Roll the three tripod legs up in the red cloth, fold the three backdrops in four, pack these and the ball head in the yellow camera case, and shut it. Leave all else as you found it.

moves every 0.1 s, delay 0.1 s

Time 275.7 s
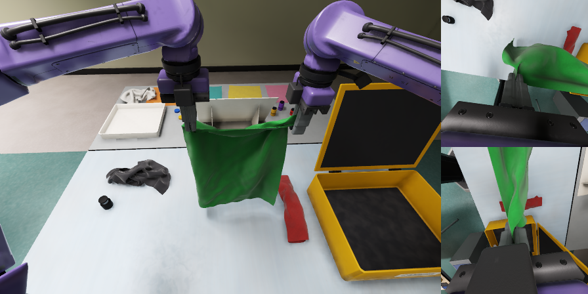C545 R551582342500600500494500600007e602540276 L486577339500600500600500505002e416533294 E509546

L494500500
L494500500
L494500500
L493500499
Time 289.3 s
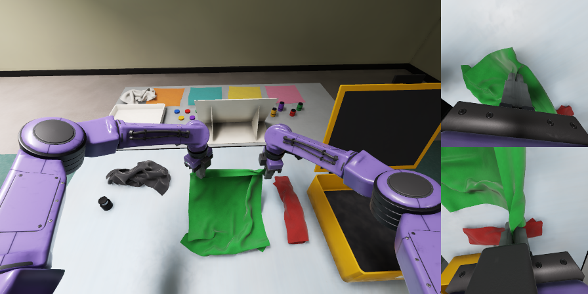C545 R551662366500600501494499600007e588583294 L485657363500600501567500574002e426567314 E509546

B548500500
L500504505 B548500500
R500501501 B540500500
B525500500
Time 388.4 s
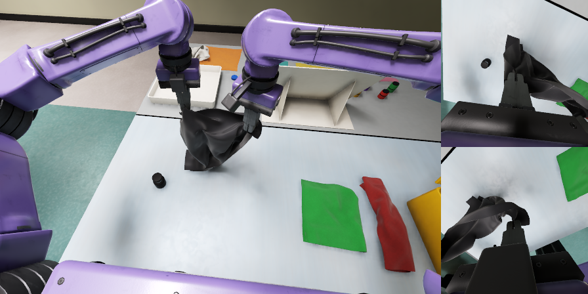C554 R523594332499600500587501450002e592535285 L480594350500600501600500503003e411555305 E506554

R516451477500489499500e514484478 L499451460499503500500
R516452476500489500500 L499451459499503500500
R517452474500488500500 L499451459499503500500
R518452474499488500500 L500450459499503501500
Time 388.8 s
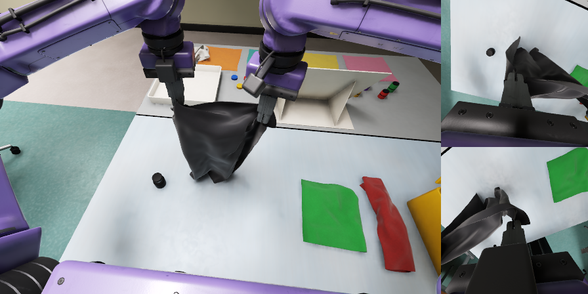C554 R528578324499600501592501461002e597529278 L479579337500600501600500500003e408546299 E506554

R520451473499487499500e513487475 L501450460499504501500e499471481
R521452473499486499500e513489476 L502451461499506500500
R521455473499485499500e513491477 L503455464499507500500
R520461475499486500500 L504461468499507500500
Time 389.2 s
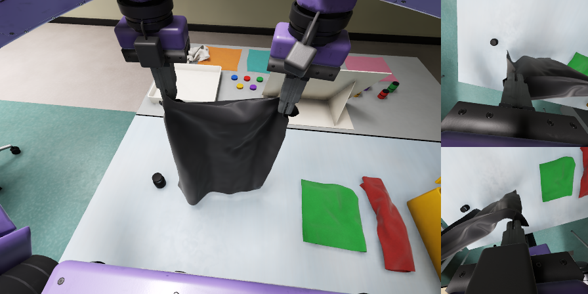C554 R535563316500600501597501475002e602525270 L479563324500600500600500495003e407536293 E506554

R516470480499488500500 L504470475500506500500
R511480486500491500500 L503479483500505500500
R507489493 L501488491
hold
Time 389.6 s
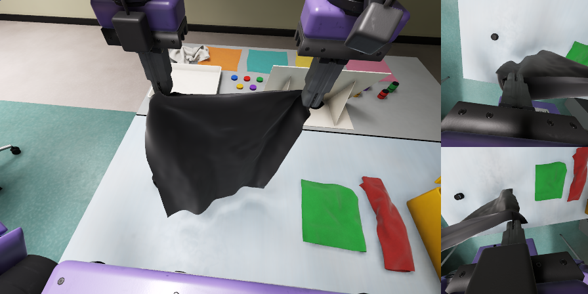C554 R540554309499600500599501488002e605523264 L480554316500600500599500489003e407530289 E506554

hold
L500500500
hold
hold
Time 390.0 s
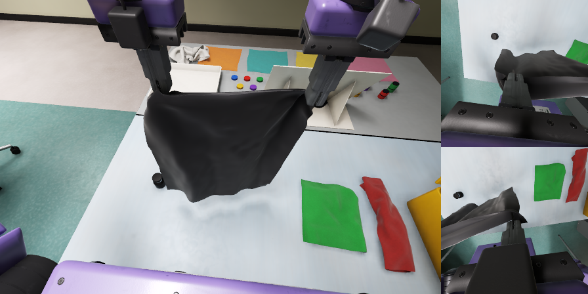C554 R540553309500600500599500489002e606523262 L480553316500600500599500488003e408529287 E506554

hold
hold
hold
hold
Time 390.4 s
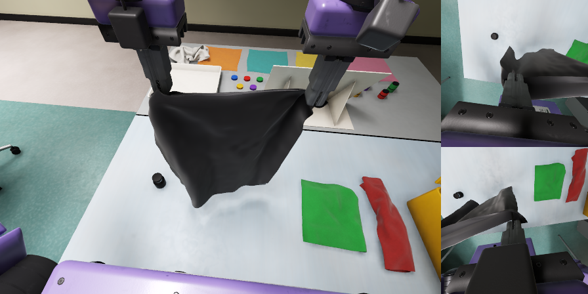C554 R540553309500600500599500489002e606523262 L480553316500600500599500488003e408529288 E506554

hold
hold
hold
hold
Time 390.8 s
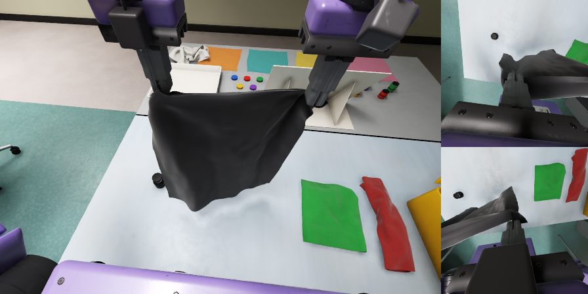C554 R540553309500600500599501489002e606523262 L480553316500600500599500488003e408529288 E506554

hold
hold
hold
hold
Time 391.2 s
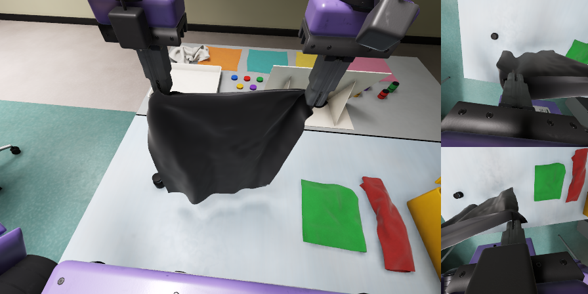C554 R540553309500600500599500489002e606523262 L480553316500600500599500488003e408529288 E506554

hold
hold
hold
hold
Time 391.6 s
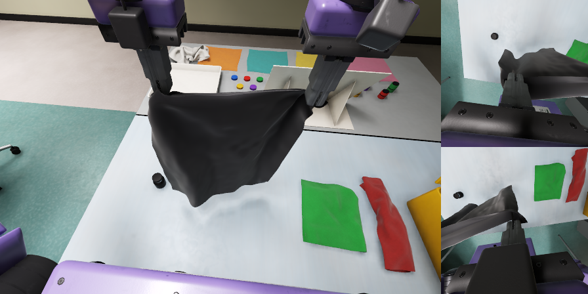C554 R540553309500600500599500489002e606523262 L480553316500600500599500488003e408529288 E506554

hold
hold
hold
hold
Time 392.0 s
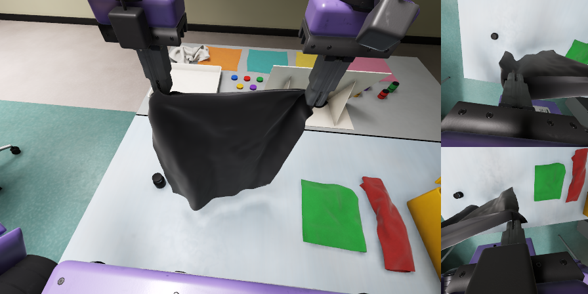C554 R540553309500600500599501489002e606523262 L480553316500600500599500488003e408529288 E506554

hold
hold
hold
hold
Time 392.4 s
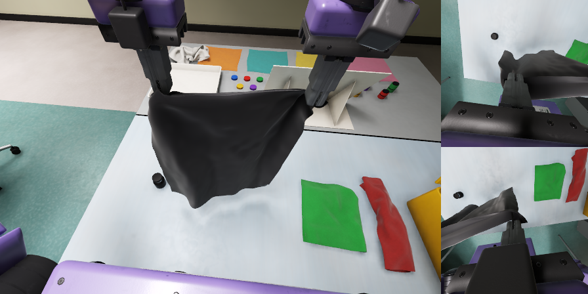C554 R540553309500600500599501489002e606523262 L480553316500600500599500488003e408529288 E506554

hold
hold
hold
hold
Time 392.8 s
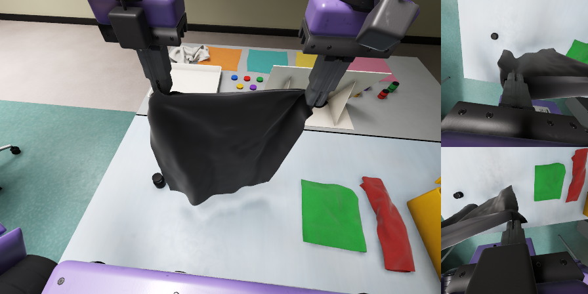C554 R540553309500600500599501489002e606523262 L480553316500600500599500488003e408529288 E506554

hold
hold
hold
hold
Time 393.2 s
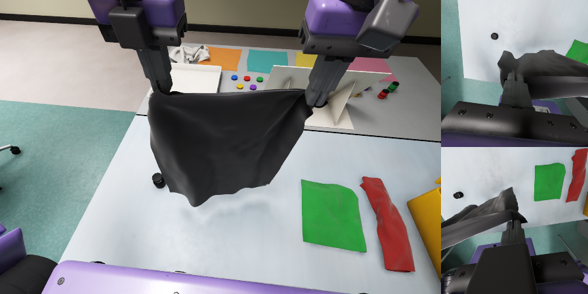C554 R540553309500600500599501489002e606523262 L480553316500600500599500488003e408529288 E506554

hold
hold
hold
hold
